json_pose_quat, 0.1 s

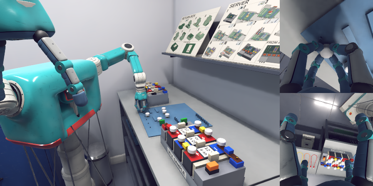R 388 -418 1275, -1 0 -100, 0 100 0, 126, tips 0 -73 123, 72 0 123, 0 72 123, -72 0 123. L 314 356 892, 0 0 -100, 79 61 0, 20, tips 0 17 122, 16 0 122, 0 -16 123, -17 0 122. Base. Camera 587 -578 1341, -27 91 -32, 96 26 -7
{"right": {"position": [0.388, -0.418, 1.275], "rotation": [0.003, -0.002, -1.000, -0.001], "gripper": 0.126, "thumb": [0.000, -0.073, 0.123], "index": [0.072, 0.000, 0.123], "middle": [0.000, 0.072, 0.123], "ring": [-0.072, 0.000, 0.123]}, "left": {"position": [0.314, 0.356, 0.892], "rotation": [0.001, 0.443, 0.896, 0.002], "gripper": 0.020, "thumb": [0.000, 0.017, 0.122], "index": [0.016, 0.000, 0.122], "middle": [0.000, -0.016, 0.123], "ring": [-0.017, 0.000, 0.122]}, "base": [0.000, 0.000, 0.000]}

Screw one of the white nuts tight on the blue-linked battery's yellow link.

{"left": {"position": [0.314, 0.359, 0.903], "gripper": 0.005, "thumb": [0.000, 0.003, 0.115], "index": [-0.005, 0.000, 0.110], "middle": [0.000, 0.006, 0.110], "ring": [0.004, 0.000, 0.110]}}
